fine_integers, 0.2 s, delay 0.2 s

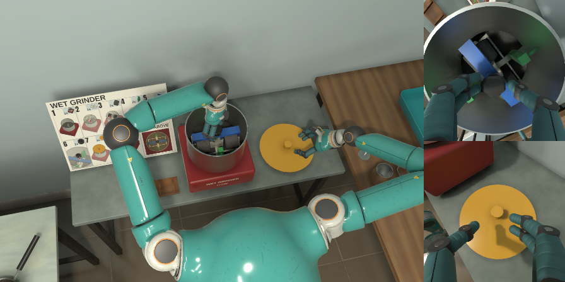R 439 -319 87, 37 51 -78, 81 -59 0, 51, tips 0 -35 145, 12 34 147, -12 34 147. L 477 7 249, -1 -2 -100, 76 -65 1, 45, tips 0 32 145, 12 -31 147, -12 -31 146. Base. Camera -155 161 1402, 45 -10 -89, -19 -98 1
43924,-31902,8719,-24130,-12229,-8535,5144,0,-3477,14518,1152,3371,14655,-1151,3382,14684,47682,668,24863,28419,13088,-224,4519,0,3156,14521,1151,-3094,14702,-1152,-3053,14650,0,0,0

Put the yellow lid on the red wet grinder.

43937,-31864,8750,-24129,-12233,-8544,5125,0,-3489,14515,1152,3382,14648,-1151,3394,14678,47689,785,24929,19537,24484,-101,4534,0,3179,14523,1152,-3108,14697,-1152,-2995,14646,-7,-1,1
